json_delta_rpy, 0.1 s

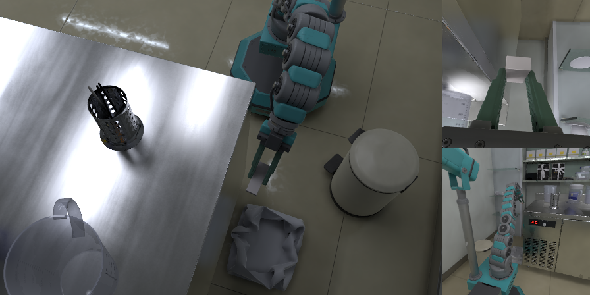R 820 44 835, 64 -16 -76, 16 98 -6, 28. Camera 1195 73 1848, -38 -13 -91, -28 96 -1

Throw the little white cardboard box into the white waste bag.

{"arm": {"position": {"x": -0.5, "y": 13.9, "z": -19.2}, "rotation": {"roll": 0.0, "pitch": 1.6, "yaw": 1.3}, "grip": 0.29}}
